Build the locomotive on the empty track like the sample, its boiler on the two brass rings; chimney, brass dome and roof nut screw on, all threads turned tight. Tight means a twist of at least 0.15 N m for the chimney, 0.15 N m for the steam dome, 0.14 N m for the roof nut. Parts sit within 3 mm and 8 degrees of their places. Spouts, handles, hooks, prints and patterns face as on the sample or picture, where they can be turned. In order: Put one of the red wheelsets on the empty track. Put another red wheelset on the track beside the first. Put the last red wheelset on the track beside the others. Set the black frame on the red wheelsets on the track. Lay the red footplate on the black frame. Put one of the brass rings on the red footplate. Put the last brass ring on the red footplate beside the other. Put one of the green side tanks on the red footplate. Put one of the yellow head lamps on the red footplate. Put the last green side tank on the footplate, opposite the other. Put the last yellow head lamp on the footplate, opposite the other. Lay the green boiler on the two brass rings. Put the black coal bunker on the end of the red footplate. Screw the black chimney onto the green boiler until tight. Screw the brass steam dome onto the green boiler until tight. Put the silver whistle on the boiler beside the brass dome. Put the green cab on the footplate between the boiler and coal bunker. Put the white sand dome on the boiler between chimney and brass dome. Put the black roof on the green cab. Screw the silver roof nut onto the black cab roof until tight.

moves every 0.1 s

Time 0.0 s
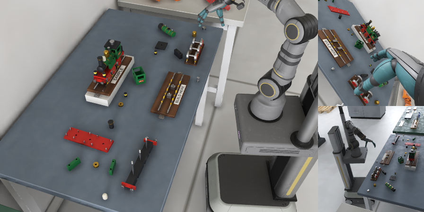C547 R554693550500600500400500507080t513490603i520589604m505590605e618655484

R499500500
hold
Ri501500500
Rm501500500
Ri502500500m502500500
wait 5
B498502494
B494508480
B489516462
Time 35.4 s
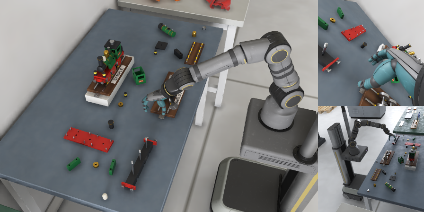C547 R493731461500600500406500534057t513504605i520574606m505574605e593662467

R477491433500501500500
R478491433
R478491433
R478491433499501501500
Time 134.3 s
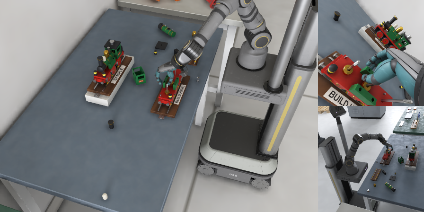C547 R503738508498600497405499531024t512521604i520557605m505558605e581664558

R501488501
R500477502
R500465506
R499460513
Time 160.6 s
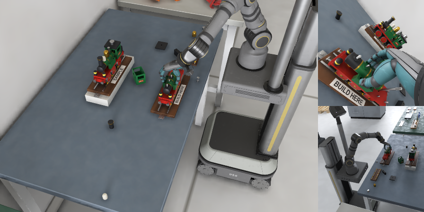C547 R510734507500600500405500532053t512506604i520573605m506571605e585662557

Rt501487499m500510500
Rt500497500i500503500
Rt500503501i500496501m500501500
R500494501
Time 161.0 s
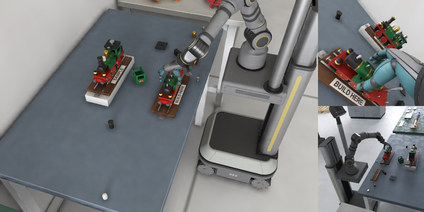C547 R510734507500600500405500532066t513500604i520579605m506578605e585662557

R500486501
R500482501t500501500
R500486501
hold
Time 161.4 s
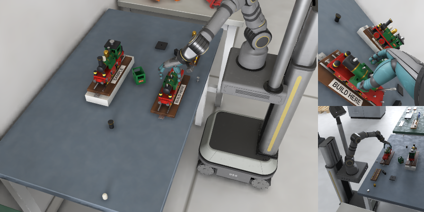C547 R510730507500600500405500532064t513501605i520578606m506578605e586662557

hold
R500498501
hold
hold
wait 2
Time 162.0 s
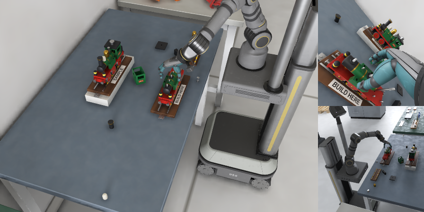C547 R510729507500600500405500532064t513501605i520578606m506578605e586662557

B499504500
B498511500
R500500500 B497520499
B495529499
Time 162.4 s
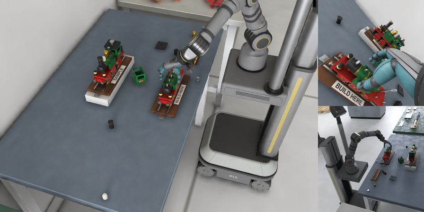C547 R509729503500600500405500532064t513501605i520578606m506578605e585662553

B493537499
B492544499
B491550499
B490556499
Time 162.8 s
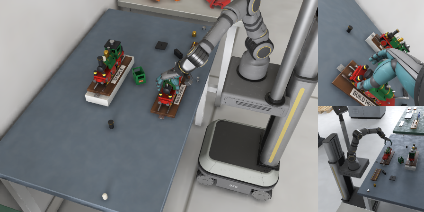C547 R506729485500600500405500533064t513501605i520578606m506578605e583662535

B489561499
B489566498
B488569498
B488571498
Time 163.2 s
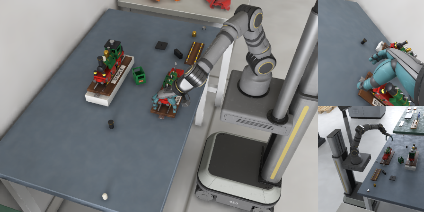C547 R502729458500600500406500533064t513501605i520578606m506578605e579662508

B487571498
B487572498
B488571499
B488569499
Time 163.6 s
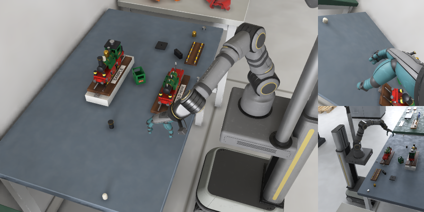C547 R498729428500600500406500533064t513501605i520578606m506578605e575662478

B489566498
B489562498
B490557499
B491551499
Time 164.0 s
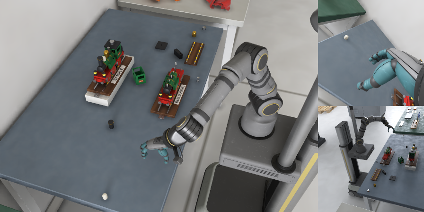C547 R494729405500600500406500534064t513501605i520578606m506578605e571662452

B492545499
B493538499
B495530499
B496521499
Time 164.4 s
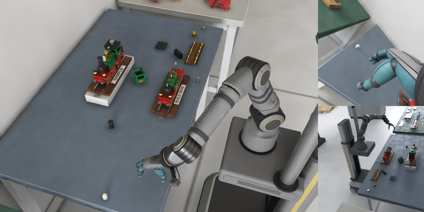C547 R491729386500600500406500534064t513501605i520578606m506578605e569662435

B498513500
hold
hold
hold
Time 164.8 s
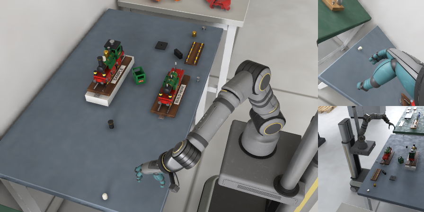C547 R490729383500600500406500534064t513501605i520578606m506578605e568662432

hold
R500500502
R502499513
R504498527500501500500
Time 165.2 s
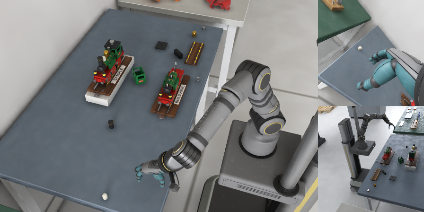C547 R490729384500600500406500534064t513501605i520578606m506578605e568661432

R507496546500502500500
R509495560500503500500
R511495570500505500500
R512495574500507500500
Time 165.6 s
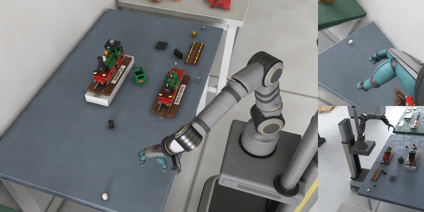C547 R493728400500600500407500537064t513501605i520578606m506578605e579657437

R512495576500508500500
R512495576500508500500
R512495576500508500500
R512495575500508499500
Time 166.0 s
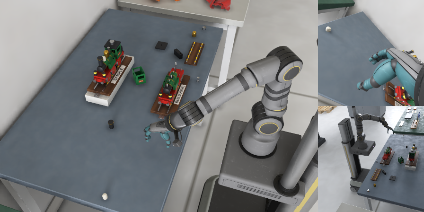C547 R497727423500600500410500544064t513501605i520578606m506578605e592655438

R512494575500508499500
R512495575500508500500
R512495576501508500500
R512495576501508500500
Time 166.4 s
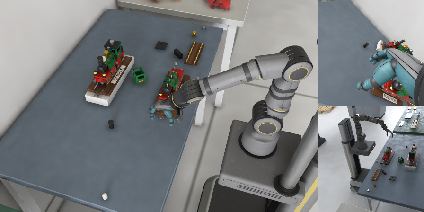C547 R501725447500600499415500552064t513501605i520578606m506578605e599655439

R512495576501508500500
R512495575500508500500
R512495576500508500500
R512495576500508500500
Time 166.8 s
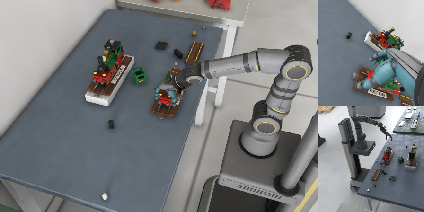C547 R504724471500600499419500559064t513501605i520578606m506578605e600655440

R512495576501508500500
R512495576501509500500
R512495576501509500500
R512496576501508500500
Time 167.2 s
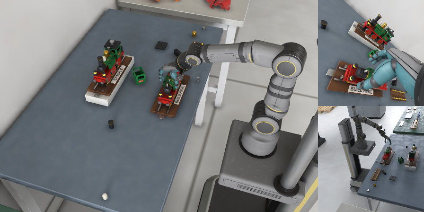C547 R508722492500600500424500565064t513501605i520578606m506578605e596655443

R512496576501508500500
R512496575501508500500
R513495575500508500500
R513495575500508500500
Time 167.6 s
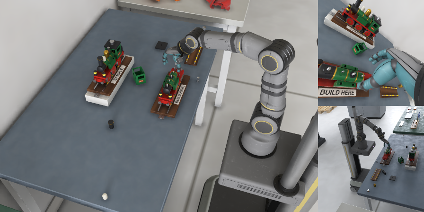C547 R512721518500600500431500572064t513501605i520578606m506578605e587656449

R513495576500508500500
R512496575501508500500
R512496575501508500500
R512496575501508500500
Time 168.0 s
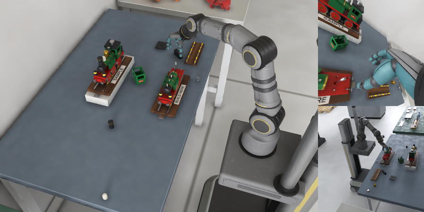C547 R516719542500600499438501578064t513501605i520578606m506578605e577660459

R512496575501508500500
R512497575501507500500
R511500573501506500500
R511507568
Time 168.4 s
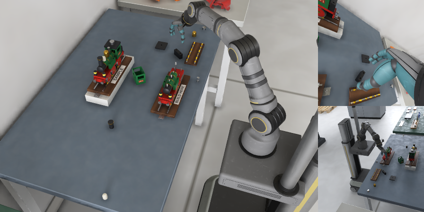C547 R519718563501600500444501583064t513501605i520578606m506578605e569670475

R509521556
R507534541501501501500
R504544525
R502549513
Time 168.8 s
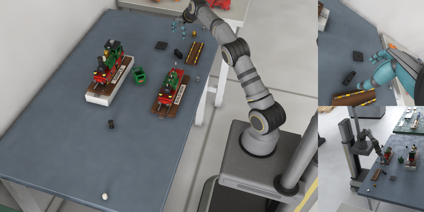C547 R522727581500600500446501584064t513501605i520578606m506578605e568683488

R500551505
R499551501
R499546500
R500538500
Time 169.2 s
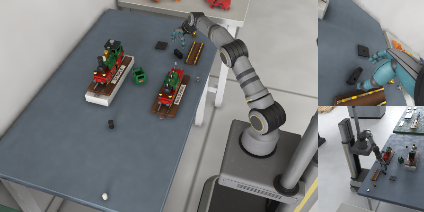C547 R522743582500600500446500584064t513501605i520578606m506578605e567685490

R500524500
hold
hold
R500501500
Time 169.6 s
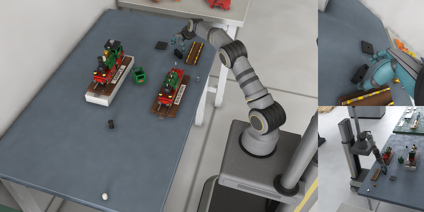C547 R522749582500600500446500584064t513501605i520578606m506578605e567686490

hold
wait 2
R500500499
R500500498
hold
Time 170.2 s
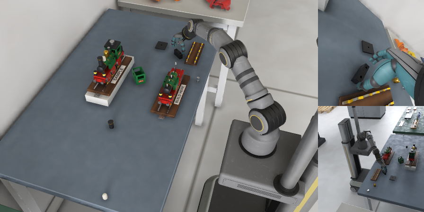C547 R522750582500600500446500584064t513501605i520578606m506578605e567686490

hold
hold
hold
R499507500
R499513501
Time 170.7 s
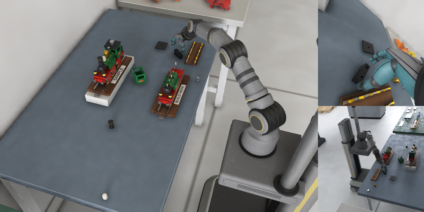C547 R522750582500600500446500584064t513501605i520578606m506578605e567686490

R499517501
R499515500
R500510500
hold
